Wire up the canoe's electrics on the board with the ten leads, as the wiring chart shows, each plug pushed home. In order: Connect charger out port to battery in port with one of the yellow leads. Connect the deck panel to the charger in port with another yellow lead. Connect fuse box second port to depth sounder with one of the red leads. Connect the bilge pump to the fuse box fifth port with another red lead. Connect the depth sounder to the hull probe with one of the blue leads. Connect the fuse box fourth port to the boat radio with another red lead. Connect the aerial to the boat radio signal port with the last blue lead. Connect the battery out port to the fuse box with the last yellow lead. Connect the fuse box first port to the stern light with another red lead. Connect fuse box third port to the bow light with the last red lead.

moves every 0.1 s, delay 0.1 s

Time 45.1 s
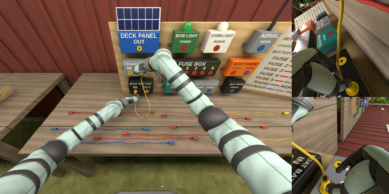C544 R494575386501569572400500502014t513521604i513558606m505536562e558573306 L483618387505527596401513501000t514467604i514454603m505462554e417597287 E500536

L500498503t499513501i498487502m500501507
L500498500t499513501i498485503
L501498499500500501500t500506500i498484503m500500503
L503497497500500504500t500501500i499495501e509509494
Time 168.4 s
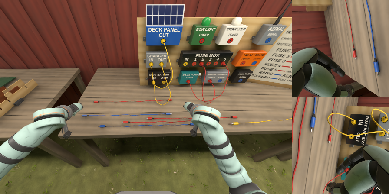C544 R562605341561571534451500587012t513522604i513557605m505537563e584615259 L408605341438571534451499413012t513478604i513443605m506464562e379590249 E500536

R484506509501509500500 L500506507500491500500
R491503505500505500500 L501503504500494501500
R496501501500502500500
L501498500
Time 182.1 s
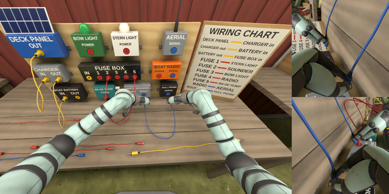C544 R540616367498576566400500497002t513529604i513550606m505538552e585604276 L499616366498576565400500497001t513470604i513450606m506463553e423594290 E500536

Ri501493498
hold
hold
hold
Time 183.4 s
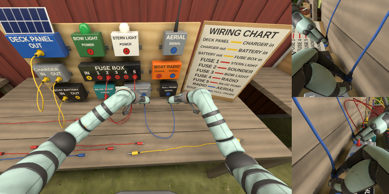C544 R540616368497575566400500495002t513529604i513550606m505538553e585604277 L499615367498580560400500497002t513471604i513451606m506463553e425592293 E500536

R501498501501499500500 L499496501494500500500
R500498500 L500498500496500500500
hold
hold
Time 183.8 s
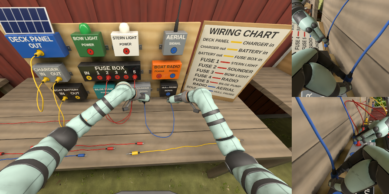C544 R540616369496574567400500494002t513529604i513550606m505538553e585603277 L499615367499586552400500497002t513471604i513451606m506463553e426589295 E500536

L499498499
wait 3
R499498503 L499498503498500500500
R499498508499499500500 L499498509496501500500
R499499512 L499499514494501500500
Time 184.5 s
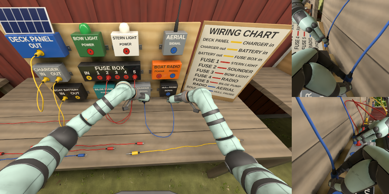C544 R540616370496574567400500494002t513529604i513550606m505538553e584603278 L499615368499586551400500497002t513471604i513451606m506463553e426588296 E500536

R499499514499499500500 L499498515494501500500
R499498512 L499497512496500500500
R499498509 L499497509
R499497506500500500500 L499498506t501490497i502509497
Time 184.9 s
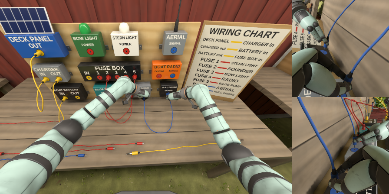C544 R540616376495575565400500492002t513529604i513550606m505538553e582599283 L498615374499590544400500498002t513471604i513451606m506463553e431583299 E500536

R499498504t499507498i501492498 L499497505t501488496i502511496
R500498503 L499497504499501500500t501486495i502513495
R500499503 L499498503t501485495i502514495
R500499502 Lt502484494i503516494
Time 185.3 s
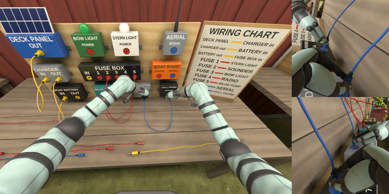C544 R540616378495575565400500492002t513529604i513550606m505538553e581598285 L498615377499590544400501498001t513470604i513451606m506463553e433582300 E500536

Rt500509497i502491497 Lt501483494
Rt500511496i502489496 L499498501t501484494
Rt500512496i502487496 Li501517493
Rt500516494i502483493 Lt501481492i502521491
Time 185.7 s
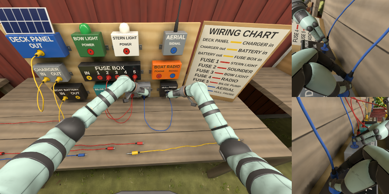C544 R540616379495575565400500492002t513530604i514550606m505538553e581597286 L498615378500589545400501498000t514469604i515451606m506463553e434582301 E500536

Rt502526488i505474487 L499497501t503472485i505530484
R500499502t503531484i506470483 L499498502t503470483i507532482
R500499503500500498500t504531483i507470482 L499498503498500502500
R499498504500500496500 L499498503498500504500t503481490i505523486
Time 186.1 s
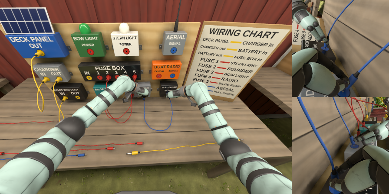C544 R540616379495575565400500492001t513530604i513549605m505538553e580597286 L498615378500589545400501498000t513462601i514457604m506463553e434582301 E500536

R499498505501500492500i506469482 L499497504498501508500t500508504i499497501m499501509
R499499506501500489500 L499497506497501512500t501504504
R500499507 L498499506t501501503
R501500506500500499500 L499500505497500502500t501497501i500501500
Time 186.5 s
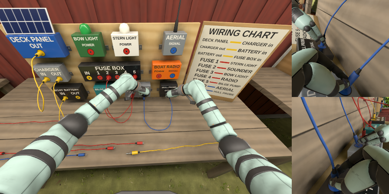C544 R540616381503575566401511492000t513531604i514550606m505538553e580595289 L498615380491589545400491498000t512466604i514455605m505464560e437578304 E500536

R502500505500500506500 L499500505496500496500t501495498i501507498m501500500
R502500505500501510500 L497500503496501492500t501494497i502509497m500500499
R501500504500501507500 L497500503496501494500t500493497i501508498m500500498
Rt502528485m500500499
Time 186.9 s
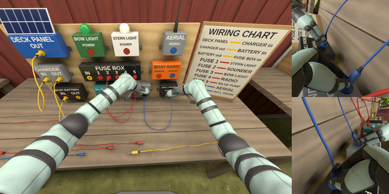C544 R540616383498575566400504492000t514532603i514550606m505538553e579595290 L498615381496588547400497497000t513465604i514455605m505464561e436580303 E500536

hold
R500499501500500500500 L500500501500500500500t500493498i501508497m500500499
Lt501491497i502509496
Lt501490496i502510496m500500499
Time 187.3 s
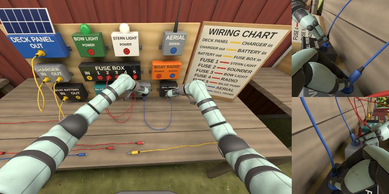C544 R540616382496576565400502492000t514532603i514550606m505538552e579595289 L498615382498588547400500497000t513465604i514457605m505464560e436580303 E500536

R500499501 Lt501489496i502510496m500500499
Lt501490496i501509496
Rt502521491i504476489
Rt500506498i501493498 Lt500496498i500503498
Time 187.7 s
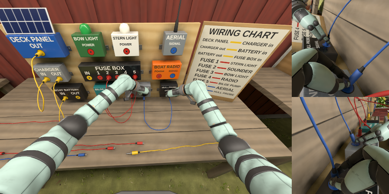C544 R540616382496576565400502492000t513532603i514550606m505538552e580595288 L498615381499588547400500497000t513465604i515457605m505464559e436580302 E500536

Rt500499500i500501500 Lt500506500i499494500m500500502
Rt500499500i500501500 L499500500t500512500i499488500m500500504
Rt500498500i500501500 Lt500512501i499488501m500500502
Rt500498500i500501500 Lt500510501m500500502
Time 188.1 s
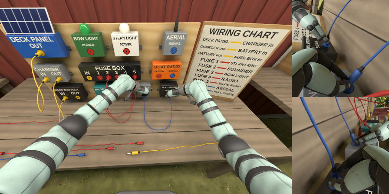C544 R540616382496576565400502492003t514530604i514553606m505538552e580595288 L498615381499588547400500497000t513469604i514452605m505464561e436580302 E500536

Rt500494500i500505499m500500502 Lt500504500
Rt499494500m500499505
Ri499502499
Ri499500500m500500505
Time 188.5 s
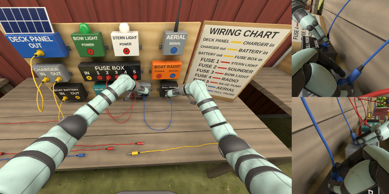C544 R540616382497576565400502492009t513525604i514556605m505537554e580595288 L498615381499588547400500497011t513478604i513444606m505464562e436580301 E500536

Rm500500505
Rm500500502
Rt500500501m500500502 L499498498
R500499498501500500500m500500502 L499498497501500501500
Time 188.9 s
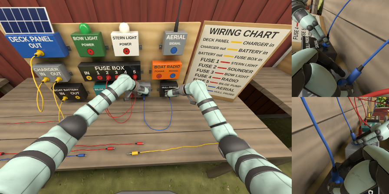C544 R540616382497576565400502492011t513523604i513557605m505537560e580595288 L498615381499588547400500497011t513478604i513444606m505464562e436580301 E500536

R499499496504500500500 L500499496504500501500
R499499494508501501500 L500500494510500501500
R500500493511501501500 L500500492515500501500
R500500493513501501500 L500501491517500500500
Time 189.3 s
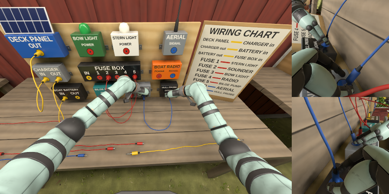C544 R540616381497571570400502493011t513523605i513556605m506537562e580598284 L498615380497584554400499497011t513478604i513444606m505464562e433583299 E500536

R499501493513501502500 L500502491518500500500
R499501493513500502500 L500502491518500501500
R500501493513500501500 L500502491518500501500
R500501493514501501500 L500502491519500501500
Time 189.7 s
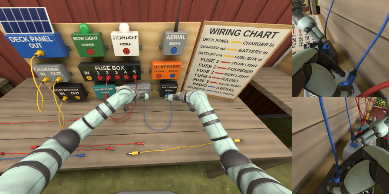C544 R540616379496557582400501494011t513523605i513556605m506537562e581605277 L498616377497567574400499497011t513478604i513444606m505464562e427592293 E500536

R500501493514501502500 L500502492519500501500
R499501493513501502500 L500502492519500500500
R499501493513501501500 L500502492518500500500
R500500494511501501500 L499502494514500501500
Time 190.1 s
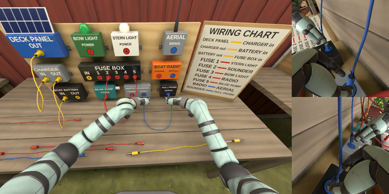C544 R540617376496539592400500495011t513523605i513556605m506537562e579612269 L498617375497544590400500496011t513478604i513444606m505464562e426602284 E500536

R500499496507501501500 L500501495510499501500
L500500497506499500500
R500499499501500500500 L500499499502500500500
hold
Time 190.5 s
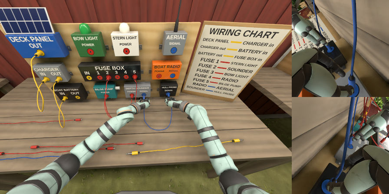C544 R540617375497528596400500497011t513523605i513556605m506537562e578614265 L498617373496529596400499496011t513478604i513444606m505464562e427608278 E500536

hold
L499498500
L499498501
L500498502
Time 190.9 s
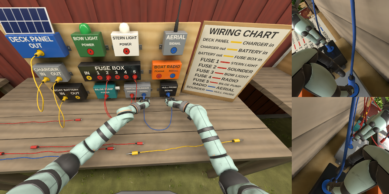C544 R540617375497528596400500497011t513523605i513556605m506537562e578614264 L498617373496529596400499496011t513478604i513444606m505464562e427608278 E500536

L500498502
L500499502
hold
L500498500
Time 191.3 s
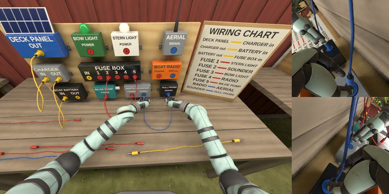C544 R540617375497528596400500497011t513523605i513556605m506537562e578614264 L498617375496529596400499496011t513478604i513444606m505464562e428607279 E500536

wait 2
L499498499
hold
L500499500498500500500
L500500501495500500500
L499501502492500499500
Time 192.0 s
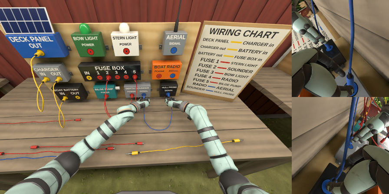C544 R540617375497528596400500497011t513523605i513556605m506537562e578614264 L498617375496530595400499496011t513478604i513444606m505464562e428606280 E500536

L499501503490500499500
L499502502491500500500
L499500501493500500500
L499499500
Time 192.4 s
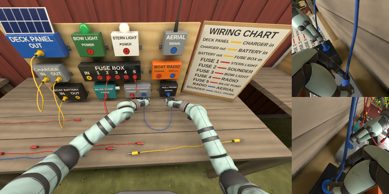C544 R540617375497528596400500497011t513523605i513556605m506537562e578614264 L498619376496542591400499496011t513478604i513444606m505464562e426602284 E500536

hold
hold
L501498499t500498500i500503500
L501497500t500495500i500506500
L501497500
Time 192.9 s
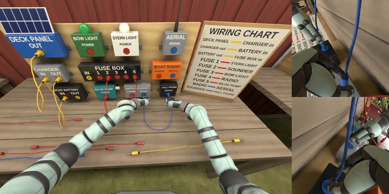C544 R540617375497528596400500497011t513523605i513556605m506537562e578614264 L498619377496545589400499496011t513477604i513444606m505464562e426601285 E500536

Lt500496500i500506500
Lt500497500i501506500
Lt500501500i501503499
Lt500494498i501507497m500500499
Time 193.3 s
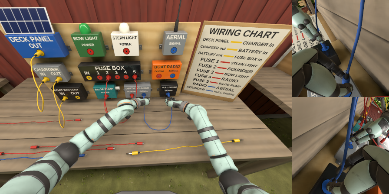C544 R540617375497528596400500497011t513523605i513556605m506537562e578614264 L498619377496545589400499496004t513473604i513450606m505464562e427601285 E500536

Lt501487496i502512495m500500497
Lt502483494i502514494
Lm500500497
L500497498497500500500i503515494m500500497
